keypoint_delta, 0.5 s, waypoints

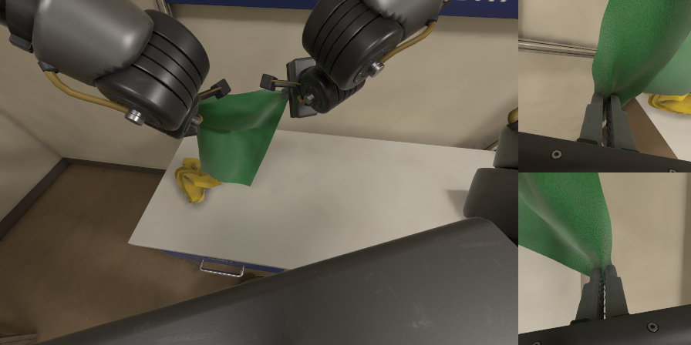R 73 278 451, -20 58 79, -14 -82 56, 4. L -170 278 391, -20 58 79, 14 82 -56, 7. Base. Head -14 54. Camera 1604, 0 82 58, 100 0 0

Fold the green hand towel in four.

R501498495500496503501503498 L501498495500496503501503498 B394500499 E500500
